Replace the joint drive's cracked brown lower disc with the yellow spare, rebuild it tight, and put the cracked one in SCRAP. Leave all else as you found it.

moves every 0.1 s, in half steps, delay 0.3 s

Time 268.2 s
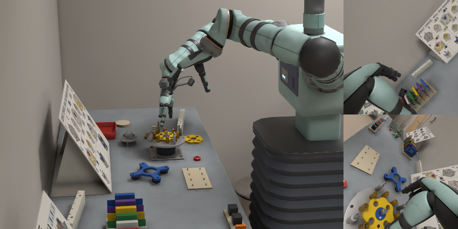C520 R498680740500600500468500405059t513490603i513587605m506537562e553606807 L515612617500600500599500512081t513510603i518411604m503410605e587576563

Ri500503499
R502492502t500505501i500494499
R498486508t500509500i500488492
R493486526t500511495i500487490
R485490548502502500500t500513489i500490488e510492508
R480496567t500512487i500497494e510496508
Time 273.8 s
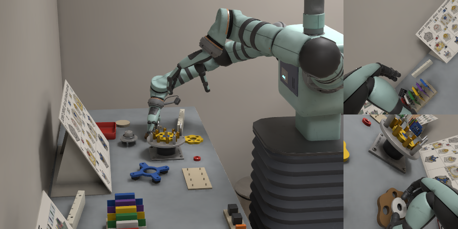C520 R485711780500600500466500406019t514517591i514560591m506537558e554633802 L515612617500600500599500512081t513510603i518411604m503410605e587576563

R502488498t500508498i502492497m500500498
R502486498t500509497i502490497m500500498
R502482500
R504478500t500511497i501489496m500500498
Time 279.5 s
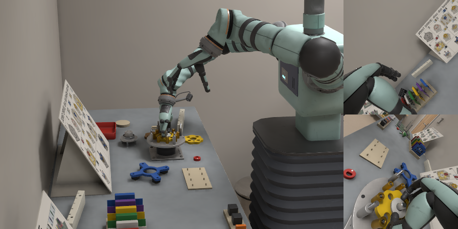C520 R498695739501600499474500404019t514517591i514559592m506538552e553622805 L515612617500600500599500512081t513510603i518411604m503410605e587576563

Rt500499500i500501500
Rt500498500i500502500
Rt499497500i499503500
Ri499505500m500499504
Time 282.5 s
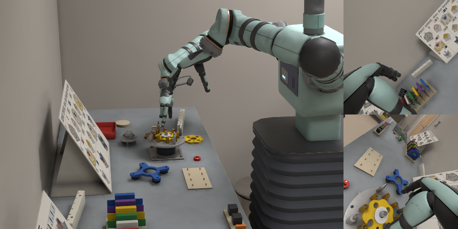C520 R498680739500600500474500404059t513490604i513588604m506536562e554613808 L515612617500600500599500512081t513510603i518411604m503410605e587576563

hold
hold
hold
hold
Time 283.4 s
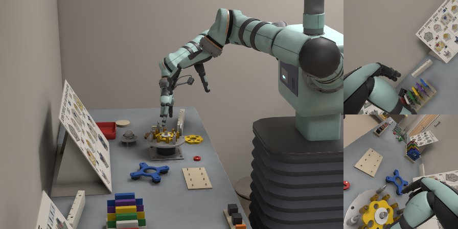C520 R500678739500600500473500404050t512496605i513581605m506536562e555612808 L515612617500600500599500512081t513510603i518411604m503410605e587576563

R579530468500504500500t500504500i500495500e510508506
R571550470498504500500t500504500i500496500
R557566475498504500500t500502500i500498500
R546564481t500502500
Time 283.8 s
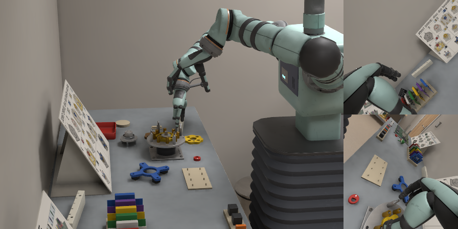C520 R514681732499600501470501405031t513508605i513567606m506536562e557610810 L515612617500600500599500512081t513510603i518411604m503410605e587576563

R536554485500502500500t500503500
R524538491t500503500
R514524496t501508499i501490499
R508510498t500501500i500499500
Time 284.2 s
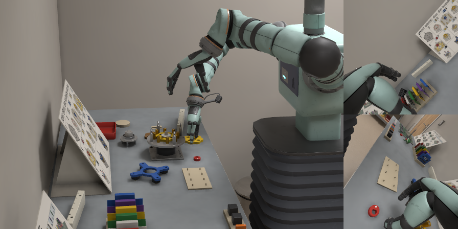C520 R524695728500600500468500405028t513511605i513565606m506536562e559620810 L515612617500600500599500512081t513510603i518411604m503410605e586576563

Ri500502500
Rt500498500
hold
R502500500
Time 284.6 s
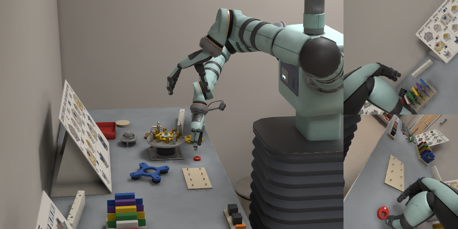C520 R526699727500600500468500405023t513514605i513563605m506536562e559623809 L515612617500600500599500512081t513510603i518411604m503410605e587576563

R502508500
R502516500
R502526500
R500534500
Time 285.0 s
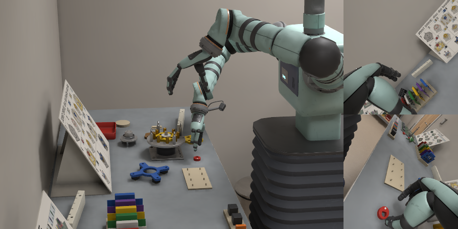C520 R526700727500600500468500405024t513514605i513565605m506536562e559624809 L515612617500600500599500512081t513510603i518411604m503410605e586576563

R500530498
R502522500
R502518500
R502514500
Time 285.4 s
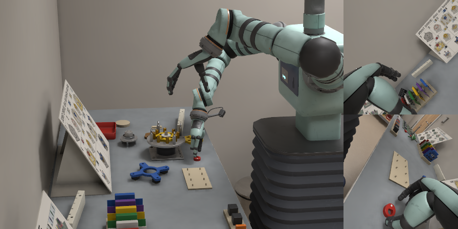C520 R526707727500600500468500405025t513513605i513565605m506536562e559628807 L515612617500600500599500512081t513510603i518411604m503410605e587576563

hold
hold
hold
Rt500506500i500495500
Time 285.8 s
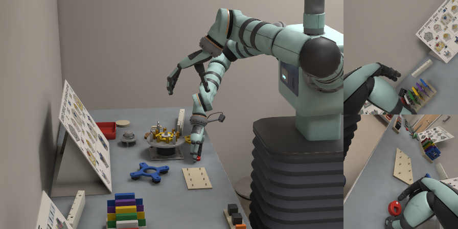C520 R526710727500600500468500405025t513513605i513565605m506536562e559630807 L515612617500600500599500512081t513510603i518411604m503410605e587576563

hold
Rt500506500i500495500
Rt500505500i500495500
Rt500504500i500495500
Rt500504500i500494500
Rt500505500i500494500
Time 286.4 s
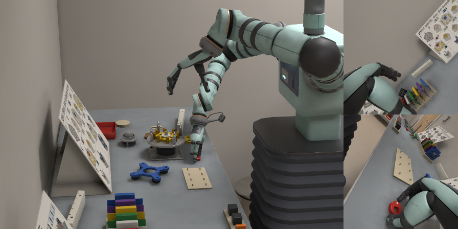C520 R526710727500600500468500405016t513519605i513560605m506536562e559631807 L515612617500600500599500512081t513510603i518411604m503410605e586576563

Rt500503499i501496499
Rt500504498i501495498m500500498
R502496502t500507498i501492498m500500497
R502490500t500507499i500493499
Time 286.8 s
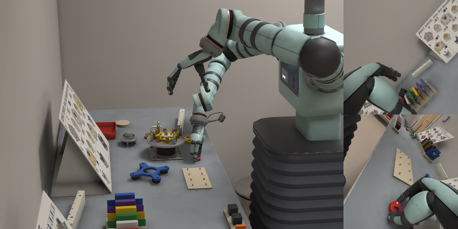C520 R526710727500600500468500405012t513522605i513557606m506536562e559630807 L515612617500600500599500512081t513510603i518411604m503410605e586576563

R502476500i500494499m500500498
R502462500m500500498
R502456500
R502462500
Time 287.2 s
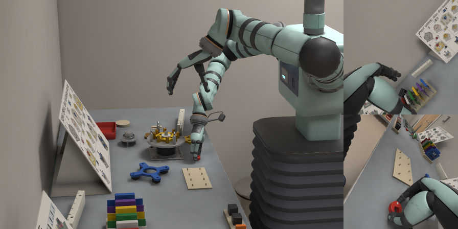C520 R526708727500600500468500405012t513522605i512556606m506536559e559629807 L515612617500600500599500512081t513510603i518411604m503410605e586576563

R502474500
hold
hold
hold
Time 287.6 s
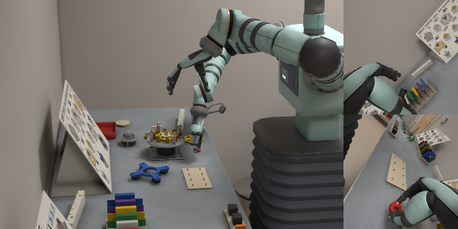C520 R526701727499600500468500405012t513522605i512556606m506536558e559624809 L515612617500600500599500512081t513510603i518411604m503410605e587576563

hold
R498484502
R494466504
R488444504
R482428506500498500500
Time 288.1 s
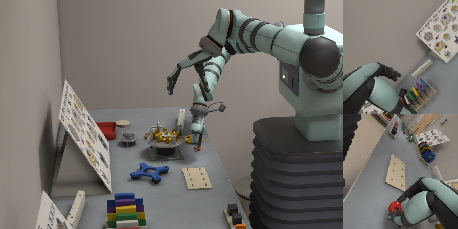C520 R526699727500600500468500405012t513522605i512556606m506536558e559623809 L515612617500600500599500512081t513510603i518411604m503410605e586576563

R470418513500496498500
R452418519500496498500
R431446530500494500500
R415476536500492500500
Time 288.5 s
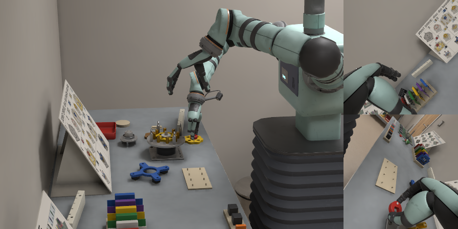C520 R521685729500600500469500405012t513522605i512556606m506536558e558612811 L515612617500600500599500512081t513510603i518411604m503410605e587576563

R415492536500494500500
R427500530500494500500
R458518517
R488536506i501493499
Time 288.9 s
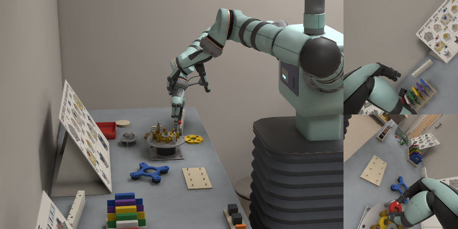C520 R504678736500600500474500404012t513522605i512556606m506536558e555609809 L515612617500600500599500512081t513510603i518411604m503410605e586576563

R500536502m500501499
R504528500
R504514500
hold
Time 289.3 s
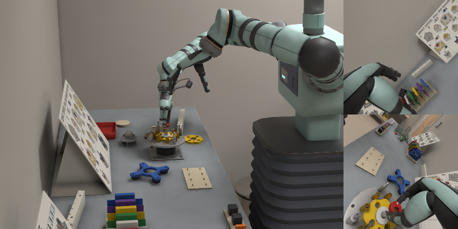C520 R498684739501600500476500403012t513522605i512556606m506537557e552615806 L515612617500600500599500512081t513510603i518411604m503410605e587576563

hold
hold
R502502500500502500500
R502510500
R502514500500502502500
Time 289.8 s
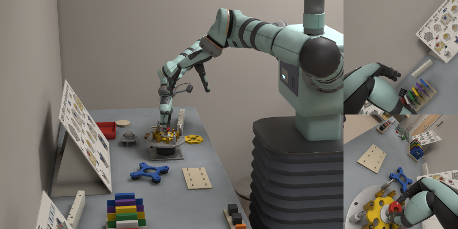C520 R498686739500600500475500403012t513522605i512556606m506537557e552616806 L515612617500600500599500512081t513510603i518411604m503410605e587576563

R502514500
R502512500
R502508500
hold
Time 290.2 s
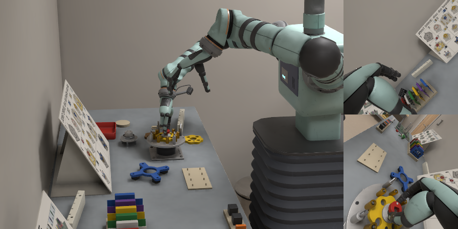C520 R498689739500600500474500403012t513522605i512556606m506537557e552618806 L515612617500600500599500512081t513510603i518411604m503410605e587576563

hold
R502498500
hold
hold
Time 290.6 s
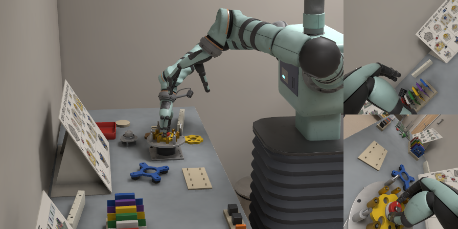C520 R498691739500600500474500403012t513522605i512556606m506537557e552618806 L515612617500600500599500512081t513510603i518411604m503410605e587576563

hold
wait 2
R502500500
hold
hold
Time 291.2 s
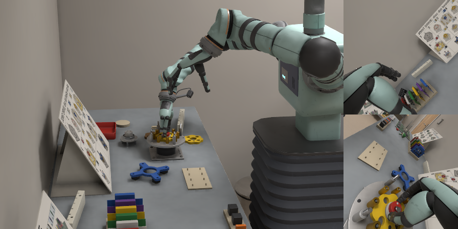C520 R498691739500600500474500403012t513522605i512556606m506537557e552618806 L515612617500600500599500512081t513510603i518411604m503410605e587576563

Rt500505499i501495499
R502498500t500502500i500498500
Rt500499500i500501500
Rt500499500i500501500
Rt500498500i500502500
Rt500497500i500502500
Rt500495500i500506500m500500501
